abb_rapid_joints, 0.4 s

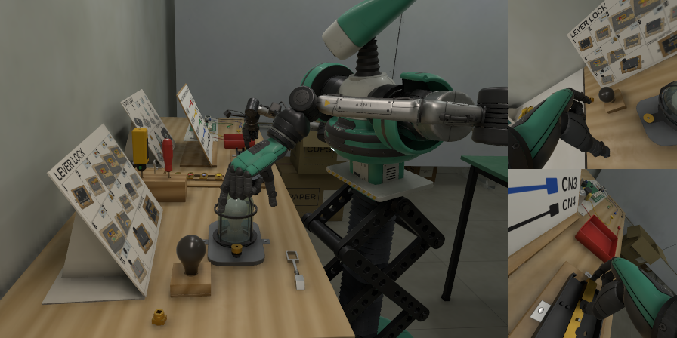R joints -36 34 59 118 20 -100 73, 172 -651 42, -4 2 -100, -25 -97 -1, 27, tips 16 17 125, 15 74 126, 6 45 62, -10 43 56, -22 42 51. L joints 139 75 -126 123 71 -63 53, 495 273 187, 0 0 -100, -100 -1 0, 64, tips 15 7 124, 15 -100 125, 6 -44 74, -10 -40 66, -22 -39 60. Torso joints 224. Base. Camera 737 939 488, -34 -89 -31, -94 34 4
T_ROB_R: MoveAbsJ [-35.8,34.1,59.2,117.9,19.8,-99.9,72.8], vmax, fine, tool0;
T_ROB_R: g_MoveTo 27.0;
T_ROB_R: Set_thumb [15.8,17.3,124.7];
T_ROB_R: Set_index [15.1,73.8,125.5];
T_ROB_R: Set_middle [6.1,44.7,62.3];
T_ROB_R: Set_ring [-9.9,43.2,55.7];
T_ROB_R: Set_little [-21.8,41.9,50.8];
T_ROB_L: MoveAbsJ [138.5,75.4,-125.7,123.3,71.4,-62.9,52.6], vmax, fine, tool0;
T_ROB_L: g_MoveTo 64.2;
T_ROB_L: Set_thumb [15.2,7.2,124.2];
T_ROB_L: Set_index [15.5,-100.4,125.1];
T_ROB_L: Set_middle [6.3,-43.6,74.2];
T_ROB_L: Set_ring [-9.7,-40.3,66.0];
T_ROB_L: Set_little [-21.6,-39.3,59.6];
Set_torso [224.3];
Set_base [0.0,0.0,0.0];

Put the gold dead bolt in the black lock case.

T_ROB_R: MoveAbsJ [-35.8,34.2,59.2,117.9,19.8,-100.1,72.8], vmax, fine, tool0;
T_ROB_R: g_MoveTo 31.6;
T_ROB_R: Set_thumb [16.7,14.3,124.7];
T_ROB_R: Set_index [15.5,77.2,125.5];
T_ROB_R: Set_middle [6.1,44.8,62.2];
T_ROB_R: Set_ring [-10.0,43.5,55.5];
T_ROB_R: Set_little [-21.5,41.9,50.8];
T_ROB_L: g_MoveTo 37.5;
T_ROB_L: Set_thumb [15.3,-11.6,124.7];
T_ROB_L: Set_index [15.5,-79.5,125.4];
T_ROB_L: Set_middle [6.1,-43.8,73.9];
T_ROB_L: Set_ring [-10.3,-40.3,65.7];
T_ROB_L: Set_little [-21.5,-39.3,59.5];
